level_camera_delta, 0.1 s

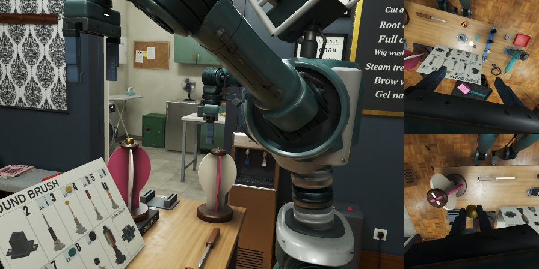R 37 221 1084, 0 100 0, -6 0 -100, 26. L -198 14 619, 0 100 1, -26 1 -97, 110. Base. Camera 1333, 1 18 98, 100 -5 0

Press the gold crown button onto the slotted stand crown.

R520490550501500499476 L500500500500500500500 B500500500
